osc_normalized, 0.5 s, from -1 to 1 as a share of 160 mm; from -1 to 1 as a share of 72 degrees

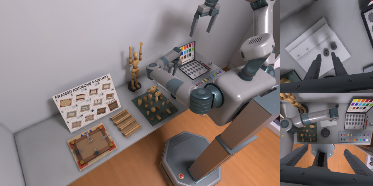R 442 -24 601, 0 0 -100, 0 -100 0, 128. L 623 -48 66, 0 0 -100, -19 -98 0, 36. Base. Camera -229 780 1132, 56 -33 -76, -46 -89 5

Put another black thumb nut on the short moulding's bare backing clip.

[0.000, 0.000, 0.000, 0.000, 0.000, 0.000, -1.00, -0.003, 0.000, -0.194, 0.000, 0.000, 0.000, 0.43, 0.000, 0.000, 0.000]
